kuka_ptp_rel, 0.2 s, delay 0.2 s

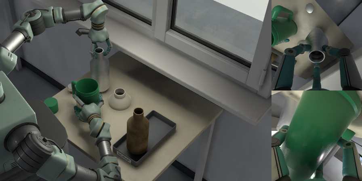R joints 38 18 -69 98 -115 21 55, 445 175 96, 22 96 -18, -97 23 -1, 102, tips 0 -83 143, 30 37 148, -31 34 146. L joints 93 35 -86 66 -130 119 74, 611 290 222, 0 0 -100, 10 99 0, 36, tips 0 25 146, 23 -12 146, -23 -12 146. Torso joints 284. Base. Camera -228 -1083 1509, 44 57 -69, 80 -59 3

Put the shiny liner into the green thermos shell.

R: GRIP(86.8)
L: PTP_REL {A1 5.32, A2 -1.08, A3 -2.09, A4 -2.03, A5 0.76, A6 4.40, A7 -3.29}
L: GRIP(21.0)
L: SET_thumb({thumb_x 0.0, thumb_y -4.4, thumb_z -2.5})
L: SET_index({index_x -4.6, index_y 2.1, index_z -3.0})
L: SET_middle({middle_x 4.0, middle_y 2.4, middle_z -3.0})
